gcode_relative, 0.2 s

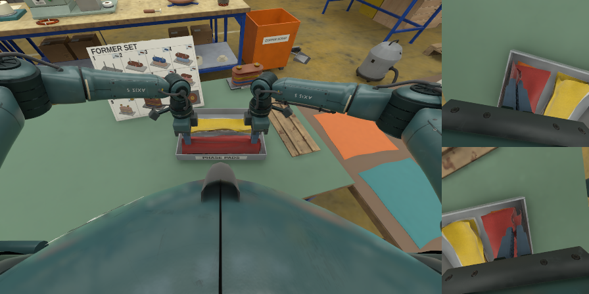R 481 -123 930, -13 -1 -99, -99 -3 13, 7. L 475 120 929, -13 -1 -99, 99 3 -13, 2. Base. Head 0 55. Camera 102 0 1421, 57 0 -82, 0 -100 0

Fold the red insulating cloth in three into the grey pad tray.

T1 G91 G1 X10.4 Y0.7 Z-6.4 A0.0 B0.9 C0.0 S6.0
T2 G91 G1 X9.9 Y0.0 Z-6.0 A0.0 B0.6 C0.0 S3.0
